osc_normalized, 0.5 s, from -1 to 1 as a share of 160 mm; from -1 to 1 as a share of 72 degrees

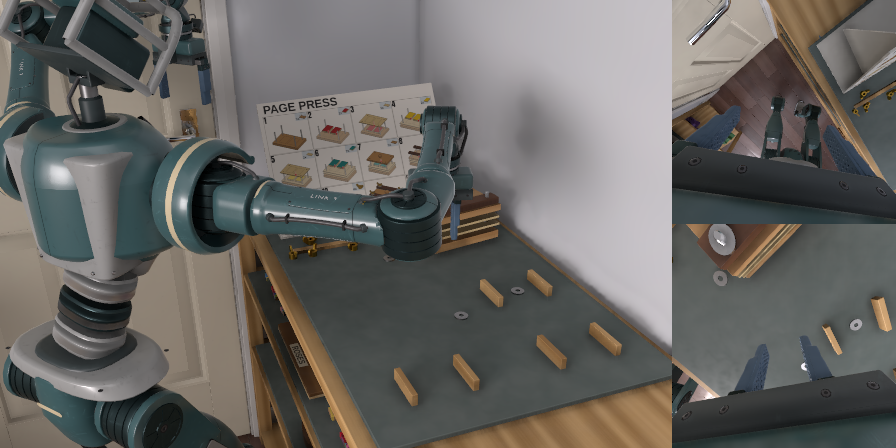R 389 -450 119, 1 0 -100, 52 -86 1, 42. L 389 150 310, 0 0 -100, 0 -100 0, 110. Base. Camera -705 -947 708, 75 50 -43, 54 -84 -4

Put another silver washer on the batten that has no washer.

[-0.451, -0.455, -0.200, -0.002, 0.000, 0.046, 0.24, 0.000, 0.000, 0.000, 0.000, 0.000, 0.000, -1.00, 0.000, 0.000, 0.000]
